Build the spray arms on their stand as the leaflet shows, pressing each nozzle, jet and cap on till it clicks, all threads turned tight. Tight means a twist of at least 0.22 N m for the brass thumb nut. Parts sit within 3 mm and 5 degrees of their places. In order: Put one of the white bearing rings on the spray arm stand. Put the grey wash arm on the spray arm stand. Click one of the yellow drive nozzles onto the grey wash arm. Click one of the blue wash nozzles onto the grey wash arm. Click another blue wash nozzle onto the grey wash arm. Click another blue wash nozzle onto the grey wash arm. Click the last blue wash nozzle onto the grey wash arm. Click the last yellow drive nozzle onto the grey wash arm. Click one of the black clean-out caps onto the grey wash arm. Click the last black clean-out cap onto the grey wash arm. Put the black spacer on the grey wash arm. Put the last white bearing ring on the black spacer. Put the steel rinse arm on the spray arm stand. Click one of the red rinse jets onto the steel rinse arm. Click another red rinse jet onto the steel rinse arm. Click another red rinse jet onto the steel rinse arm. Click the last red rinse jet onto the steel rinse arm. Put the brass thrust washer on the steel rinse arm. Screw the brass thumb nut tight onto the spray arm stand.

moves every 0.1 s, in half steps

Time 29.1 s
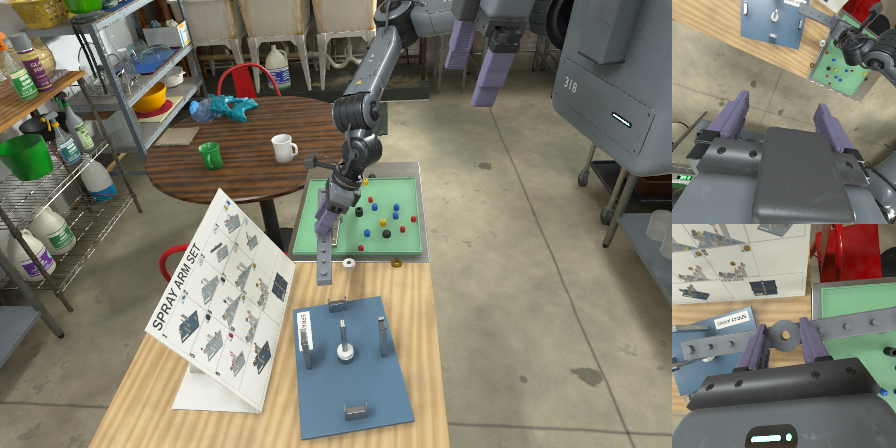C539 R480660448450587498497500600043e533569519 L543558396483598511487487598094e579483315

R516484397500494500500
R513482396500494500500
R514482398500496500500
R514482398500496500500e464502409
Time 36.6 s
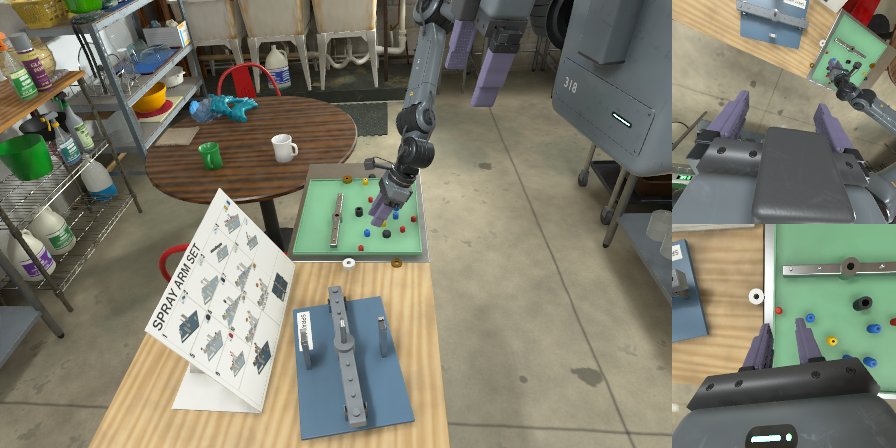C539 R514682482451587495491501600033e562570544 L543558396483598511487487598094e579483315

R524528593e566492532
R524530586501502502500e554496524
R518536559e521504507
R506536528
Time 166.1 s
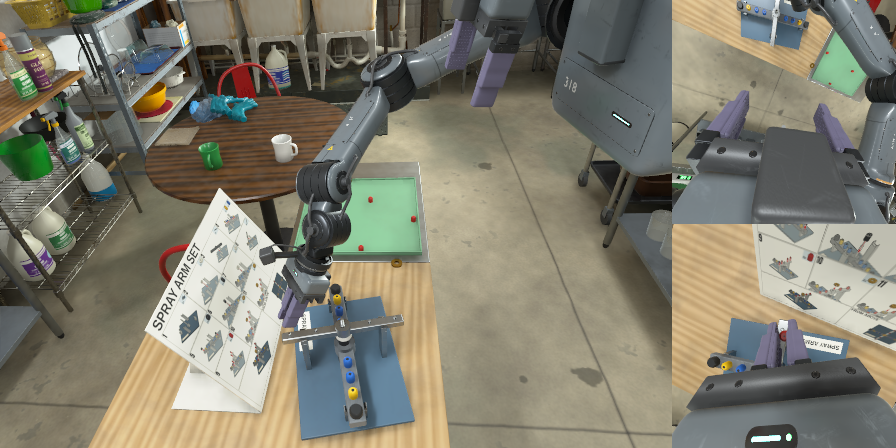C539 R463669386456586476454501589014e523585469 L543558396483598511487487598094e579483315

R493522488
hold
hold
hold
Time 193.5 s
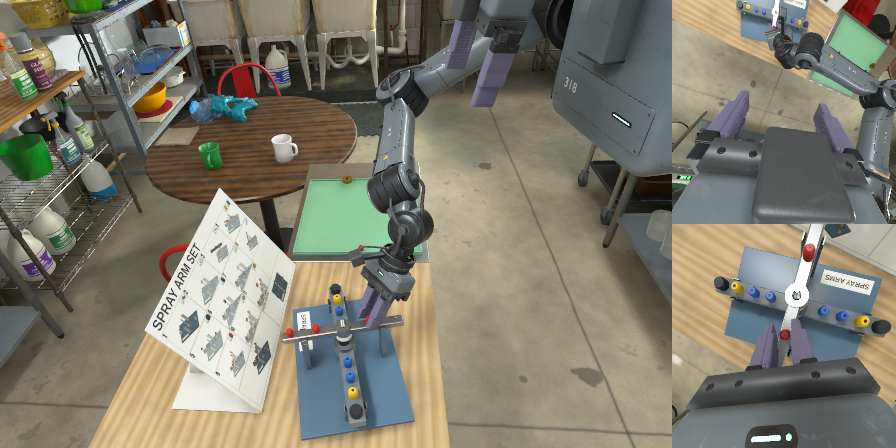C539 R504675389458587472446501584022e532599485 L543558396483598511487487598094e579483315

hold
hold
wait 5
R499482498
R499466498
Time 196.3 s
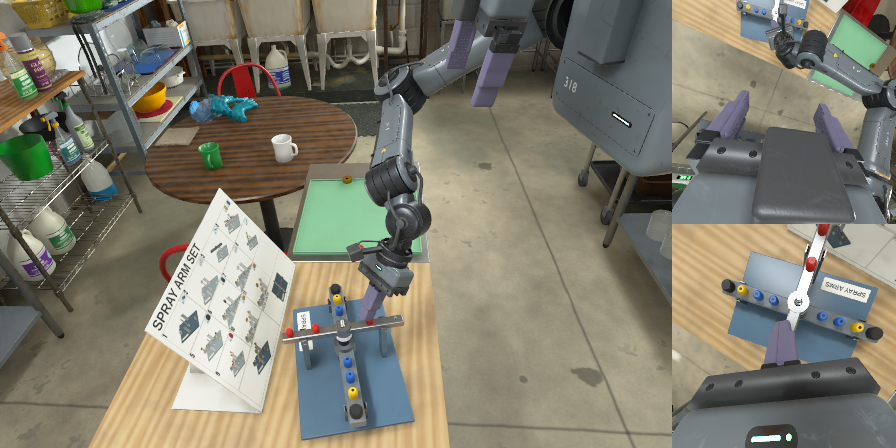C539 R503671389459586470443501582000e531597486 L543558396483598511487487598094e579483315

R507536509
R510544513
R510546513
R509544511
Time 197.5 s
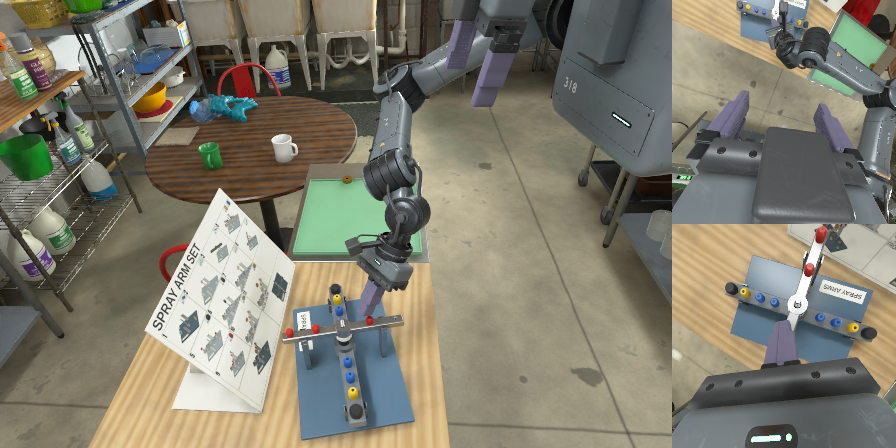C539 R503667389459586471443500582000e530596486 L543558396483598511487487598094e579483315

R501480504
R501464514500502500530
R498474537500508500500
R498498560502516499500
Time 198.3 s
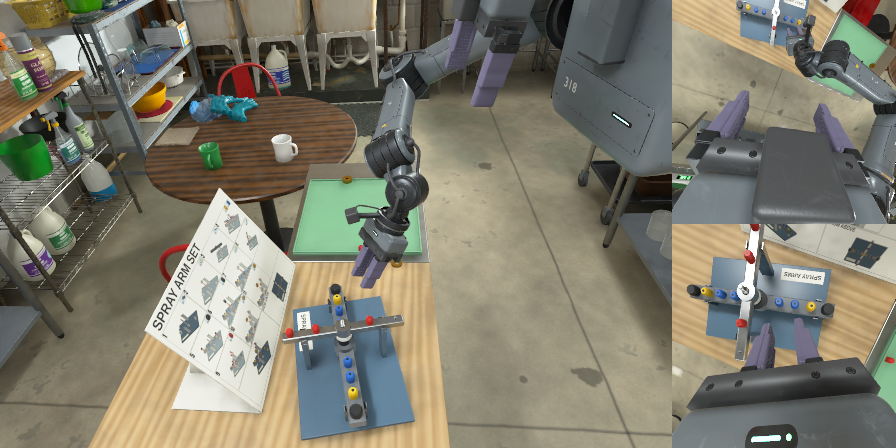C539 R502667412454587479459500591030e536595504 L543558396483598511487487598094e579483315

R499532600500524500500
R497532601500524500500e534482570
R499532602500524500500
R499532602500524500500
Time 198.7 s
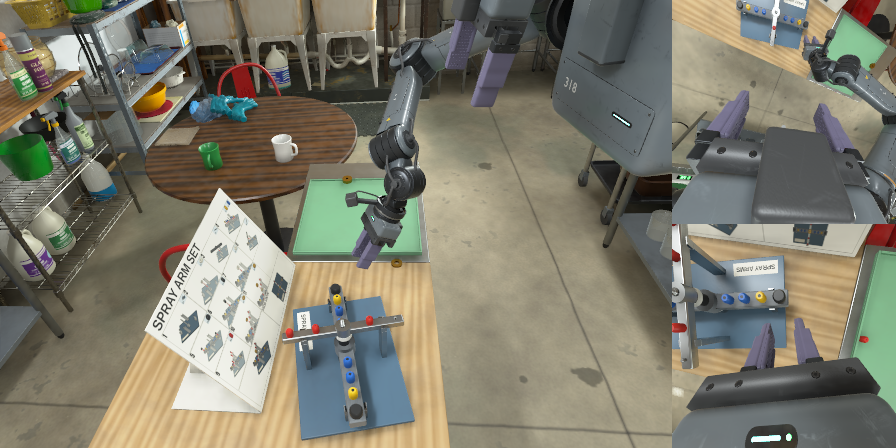C539 R502674432452587487475500597030e544592519 L543558396483598511487487598094e579483315

R500534601500522500500
R499532600500522500500
R500532601500524500500
R498532598500524500500
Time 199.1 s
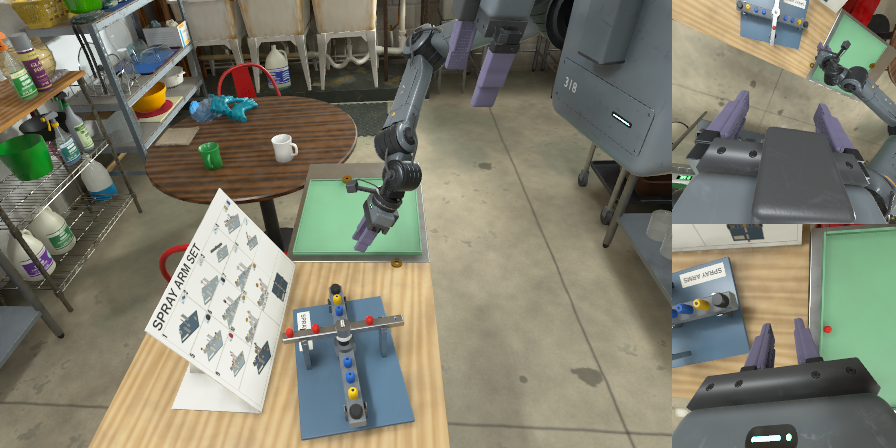C539 R501681457450587497495501600030e553588531 L543558396483598511487487598094e579483315

R499532590500522500500
R499530574500520500500
R501534550500512500500
R500538526
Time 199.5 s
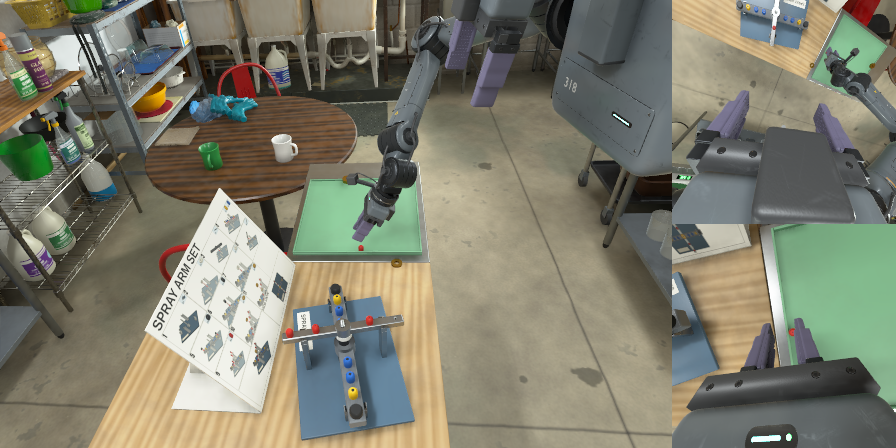C539 R501688472451587503508501600030e559587536 L543558396483598511487487598094e579483315

R500526510
hold
hold
hold
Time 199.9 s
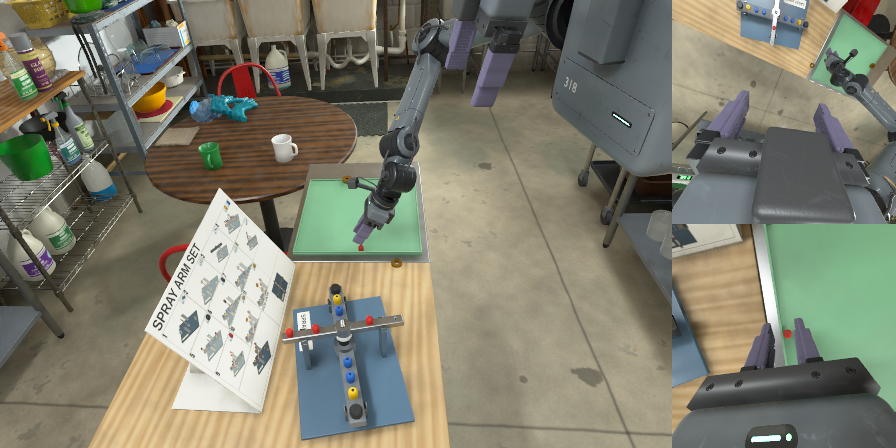C539 R501692475450587504508501600030e559588535 L543558396483598511487487598094e579483315

R500518500
R500538500
R502544499
R500538500e491514485
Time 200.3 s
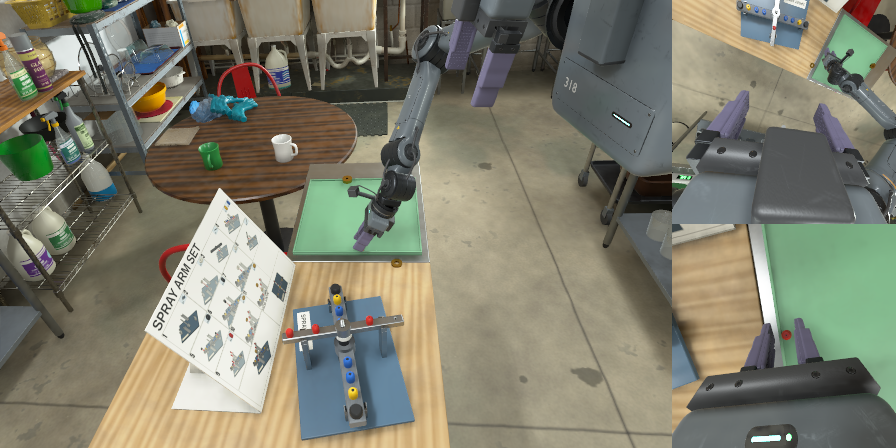C539 R501698475450587504508501600030e558591533 L543558396483598511487487598094e579483315

R501526502
R498512501
hold
hold
R500500500500500500470
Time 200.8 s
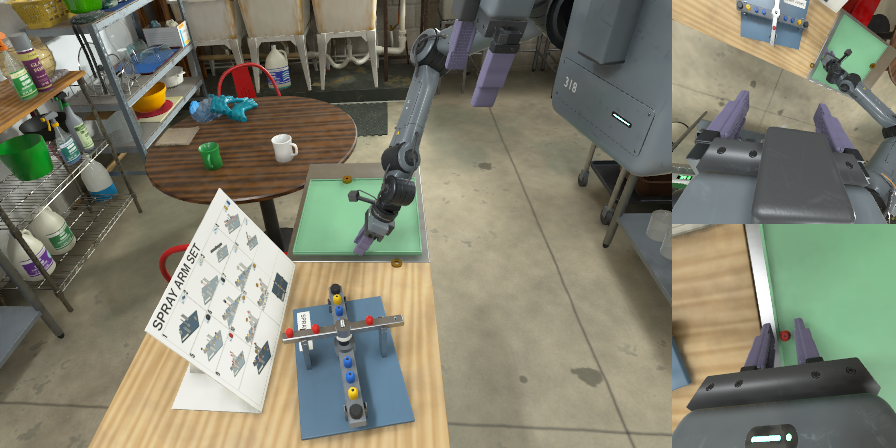C539 R501702475450587504508501600030e557592531 L543558396483598511487487598094e579483315

hold
hold
hold
hold
hold
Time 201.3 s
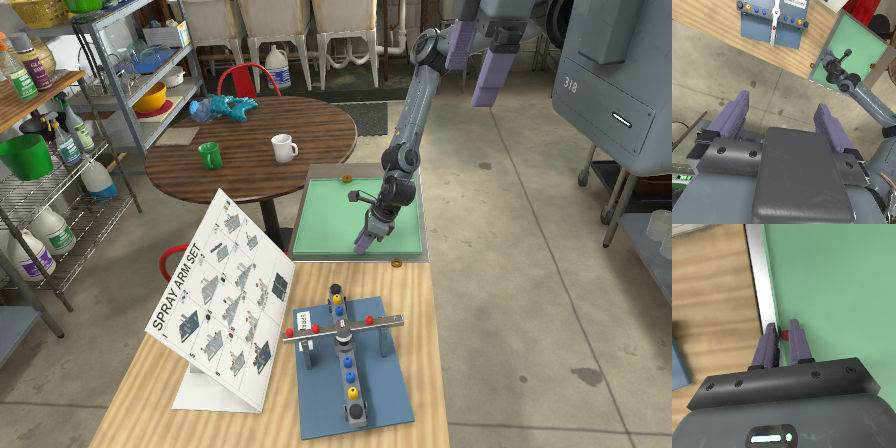C539 R501702475450587504509501600019e557592531 L543558396483598511487487598094e579483315

hold
hold
hold
hold
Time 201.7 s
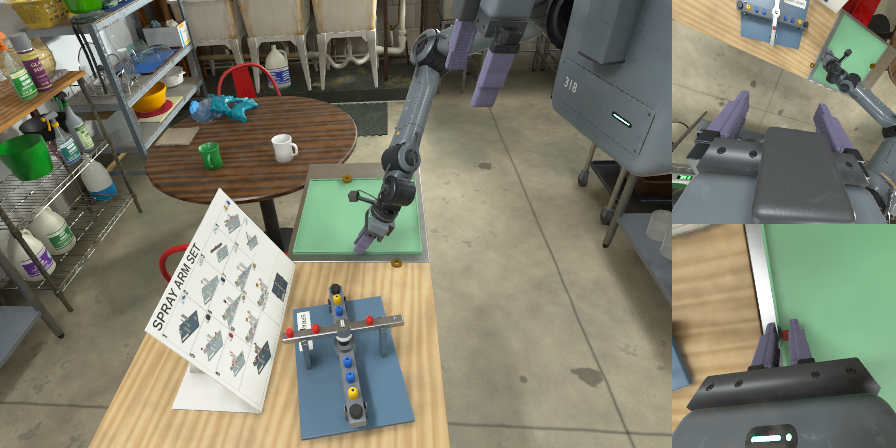C539 R501702475450587504509501600018e557592531 L543558396483598511487487598094e579483315

hold
hold
hold
hold
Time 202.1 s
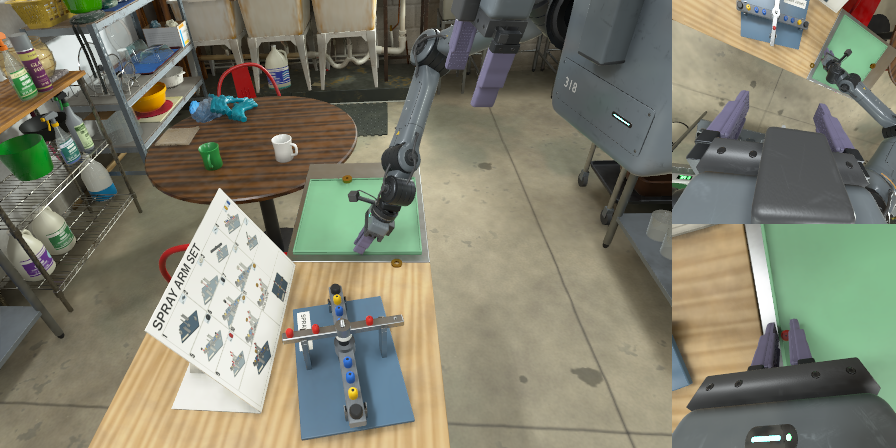C539 R501702475450587504509501600018e557592531 L543558396483598511487487598094e579483315

hold
hold
hold
hold
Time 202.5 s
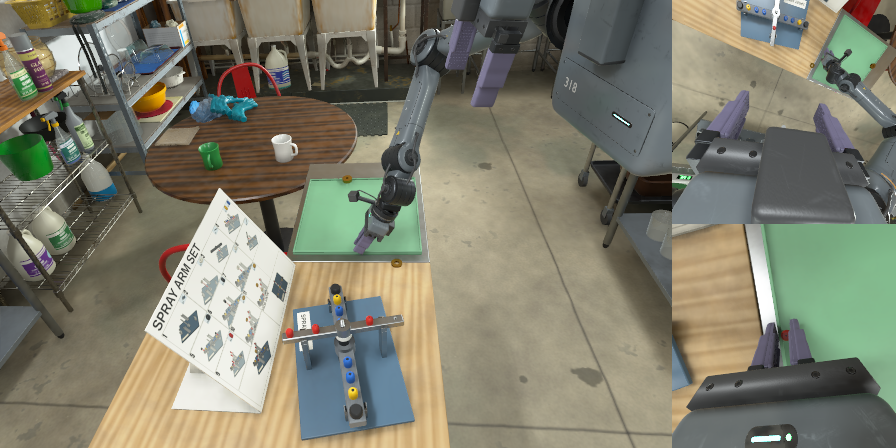C539 R501702475450587504509501600018e557592531 L543558396483598511487487598094e579483315

hold
hold
hold
hold
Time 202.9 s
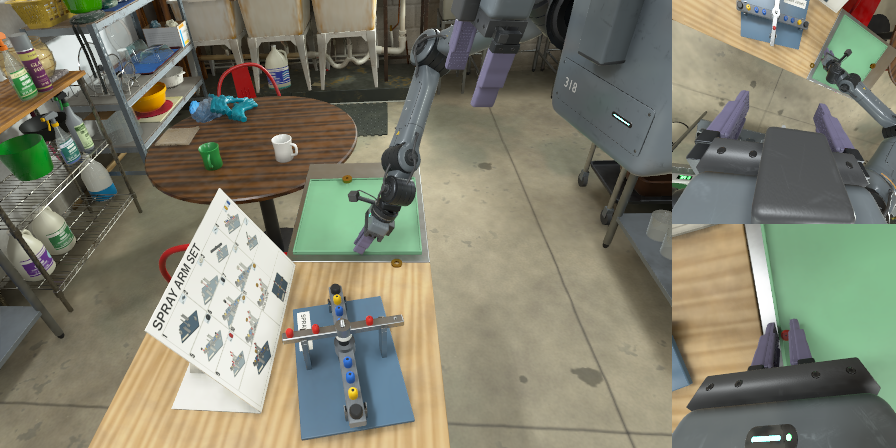C539 R501702475450587504509501600018e557592531 L543558396483598511487487598094e579483315

hold
hold
hold
hold
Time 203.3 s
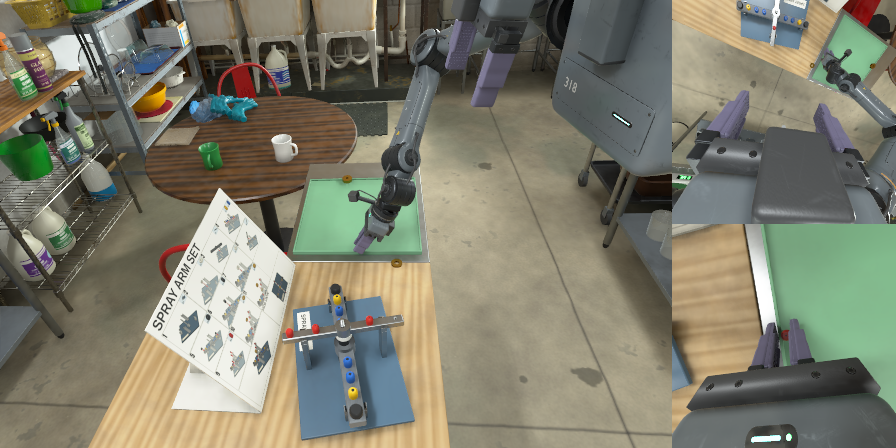C539 R501702475450587504509501600018e557592531 L543558396483598511487487598094e579483315

hold
hold
hold
hold
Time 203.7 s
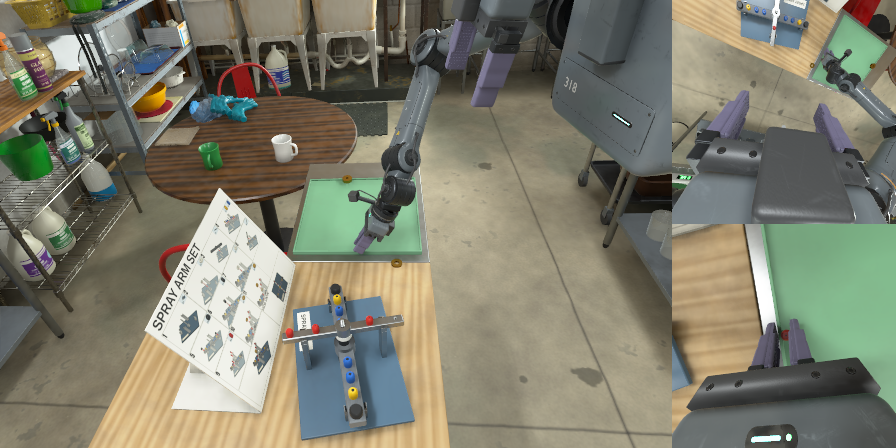C539 R501702475450587504509501600018e557592531 L543558396483598511487487598094e579483315

hold
hold
hold
hold
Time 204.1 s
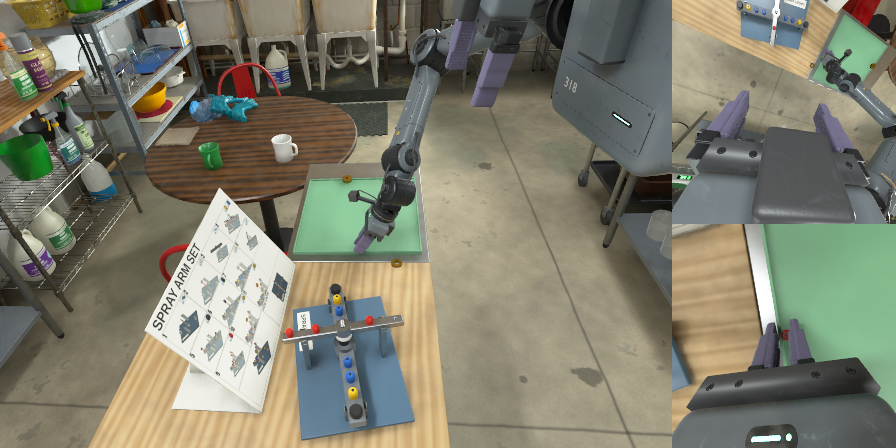C539 R501702475450587504509501600018e557592531 L543558396483598511487487598094e579483315

R500500500
hold
hold
hold
hold
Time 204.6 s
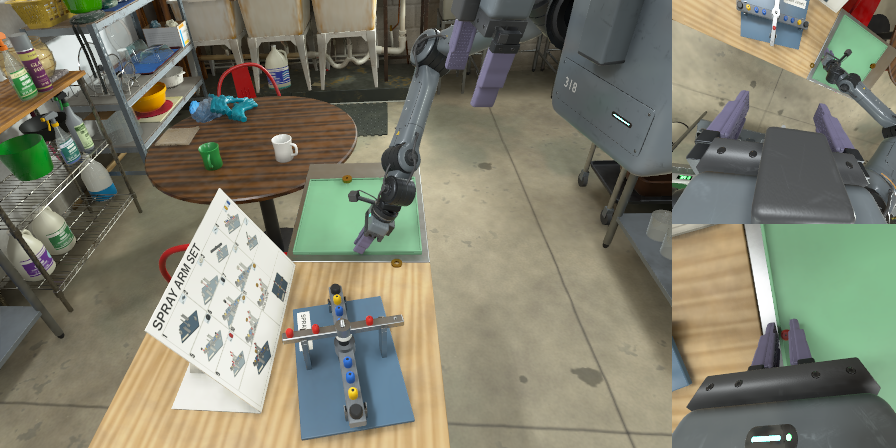C539 R501702475450587504509500600018e557592531 L543558396483598511487487598094e579483315

hold
hold
hold
hold
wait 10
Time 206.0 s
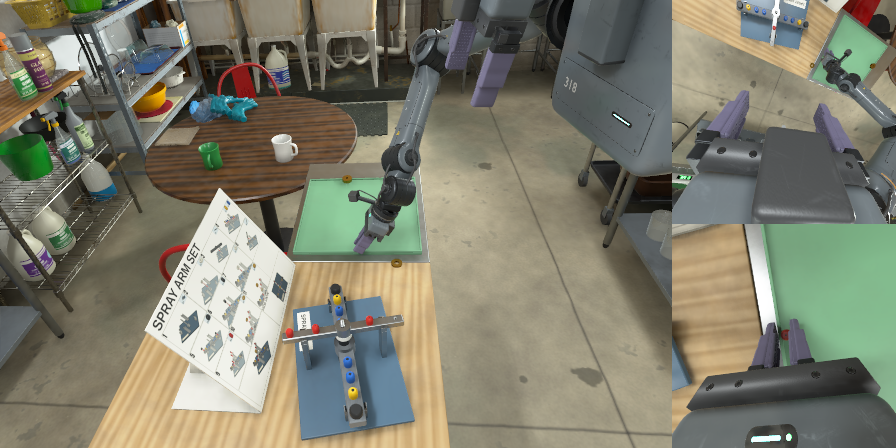C539 R501702475450587504509500600018e557592531 L543558396483598511487487598094e579483315

R500500500500500500512
hold
hold
hold
hold
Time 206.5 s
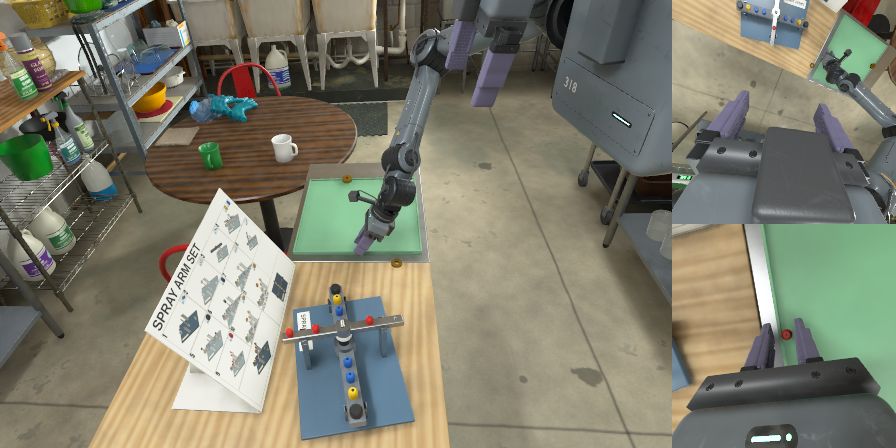C539 R501702475450587504509500600030e557592531 L543558396483598511487487598094e579483315

hold
R500494500
R500476500
R500460500
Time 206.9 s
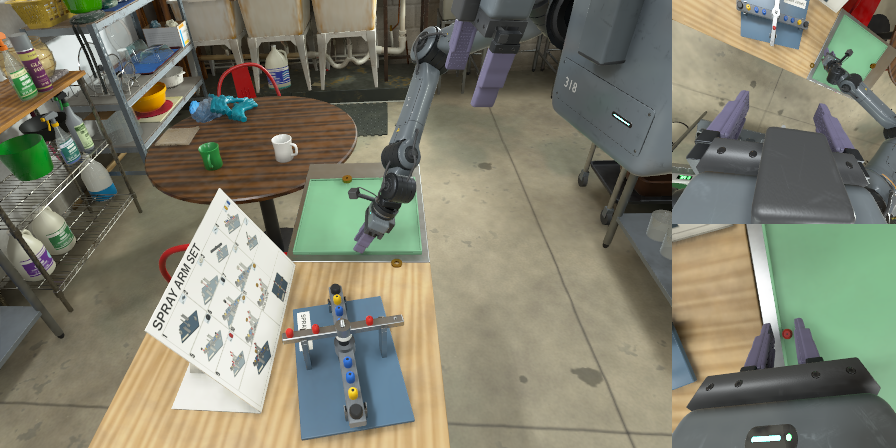C539 R501699475450587504509501600030e558591532 L543558396483598511487487598094e579483315

R498454501
R500462500
R500480500
hold
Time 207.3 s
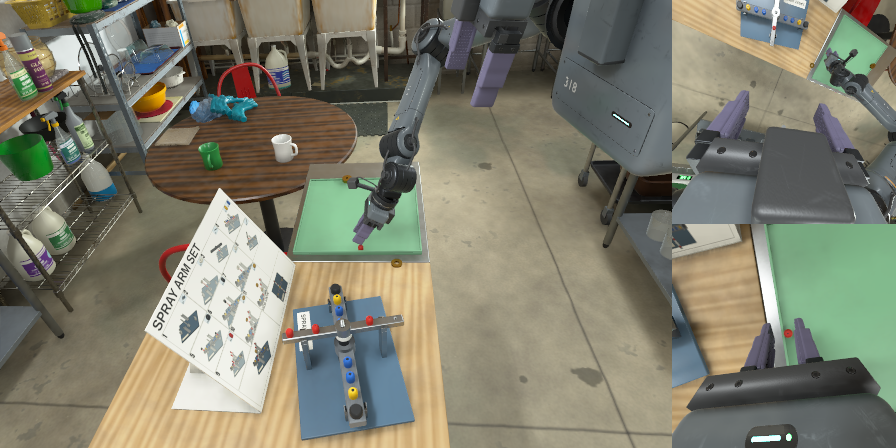C539 R501692475450587504509500600030e559587535 L543558396483598511487487598094e579483315

R500500500
hold
R500500500500496500500
R499500498500488500500
R499500498500478500500
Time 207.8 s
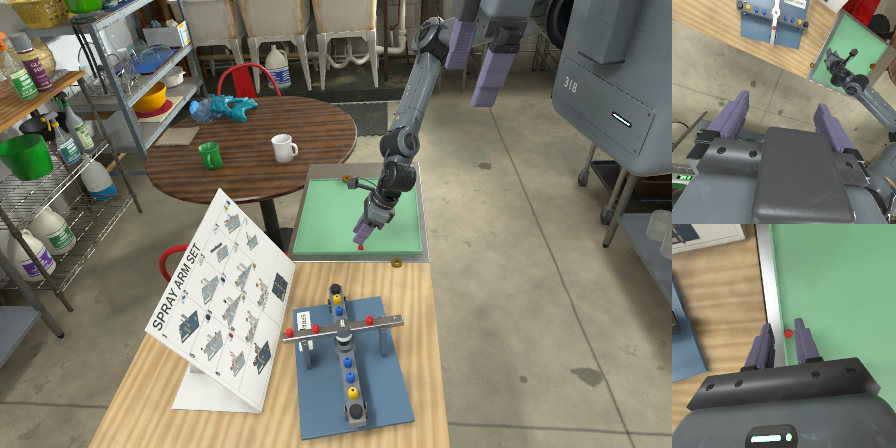C539 R501692474450587501503500600030e559587536 L543558396483598511487487598094e579483315

R499500498500470500500
R499500498500466500500
R499500496500464500500
R500500497498464501500
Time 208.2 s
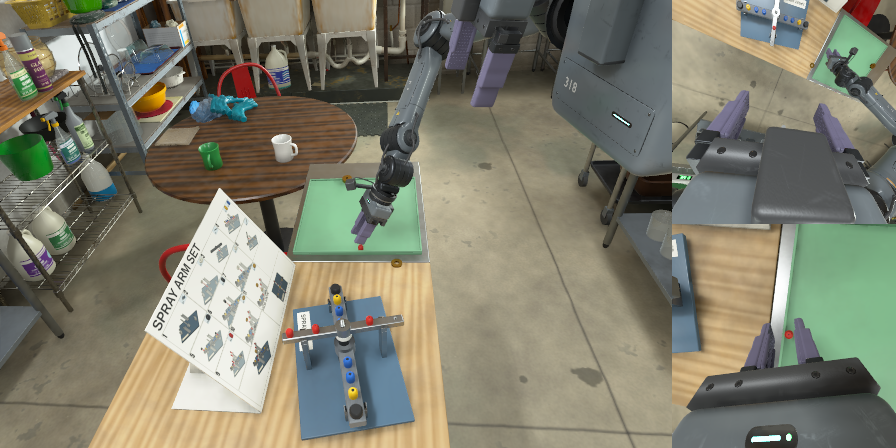C539 R501692474452587488477500597030e560584538 L543558396483598511487487598094e579483315

R500500497498462501500
R500500497500462500500
R500500497500464500500
R502500499500464500500
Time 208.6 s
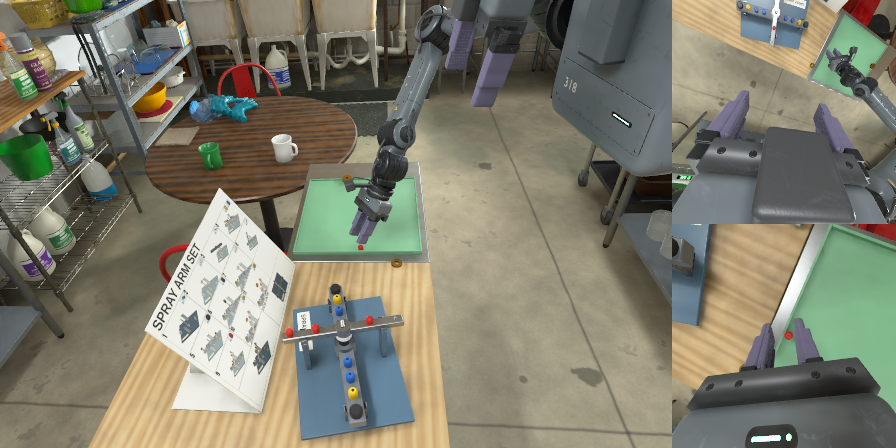C539 R501692473457587475450500587030e561581540 L543558396483598511487487598094e579483315

R502500499500464500500
R500500497500464500500
R500500497500462500500
R502498499500462500500e488488497
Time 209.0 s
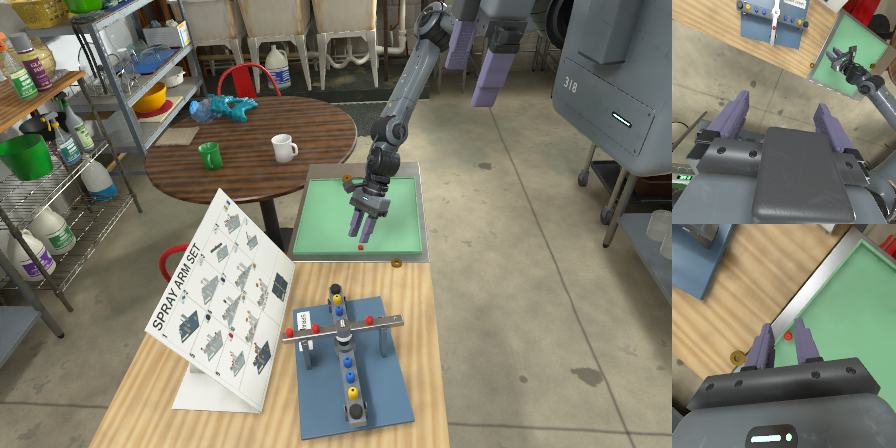C539 R501692473465586464428500569030e560579540 L543558396483598511487487598094e579483315

R502500499499464498500
R502500499499464498500
R504500499500464500500
R502500499500464500500
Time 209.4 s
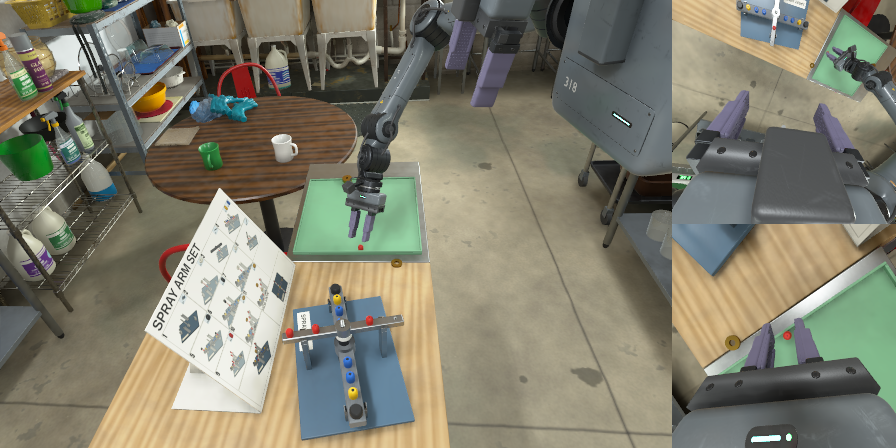C539 R502692473477586455412501547030e558577539 L543558396483598511487487598094e578483315

R502500499500462500500
R503500500500462500500
R506500501500464500500
R503500500500468500500
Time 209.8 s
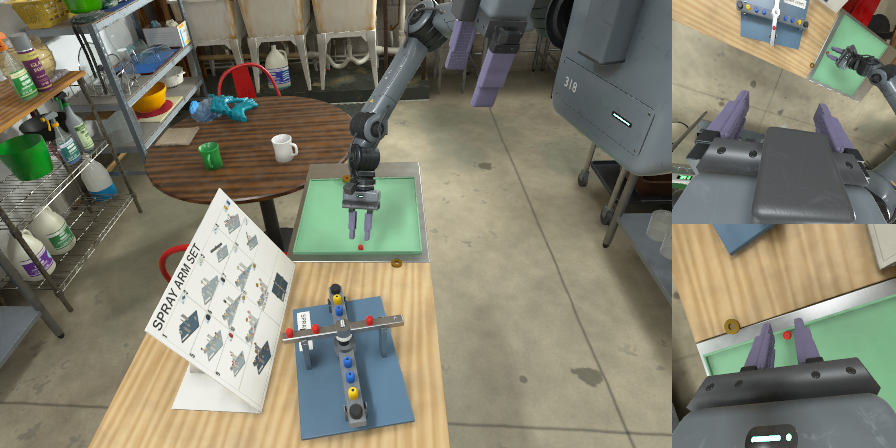C539 R503692473488586451403500523030e554577537 L543558396483598511487487598094e578483315

R501500502502472499500
R503500500502480499500
hold
R500502500500498500500
